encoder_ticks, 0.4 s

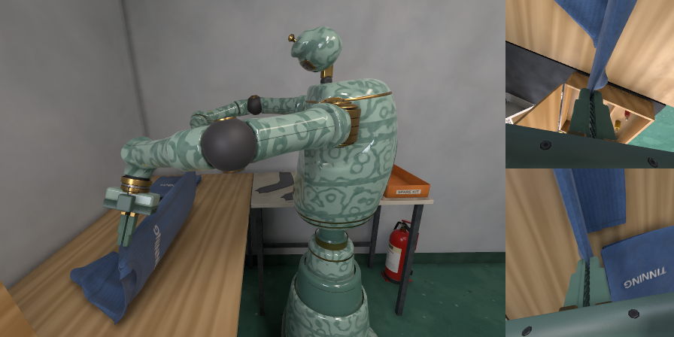R joints 100 26 -108 65 -108 77 -80, 637 -204 1033, 25 3 -97, 96 12 25, 3. L joints 97 53 -102 85 -143 100 -75, 554 424 1028, 17 37 -91, -96 -13 -24, 3. Torso joints 390. Base. Camera 156 862 1357, 16 -94 -31, -99 -16 -4
3187,2349,819,2786,817,2928,1135,3,3146,2647,884,3015,423,3185,1198,3,390,0,0,2048

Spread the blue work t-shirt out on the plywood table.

3174,2318,824,2698,834,2931,1085,0,3139,2590,890,2927,437,3166,1168,5,390,-20,0,2056
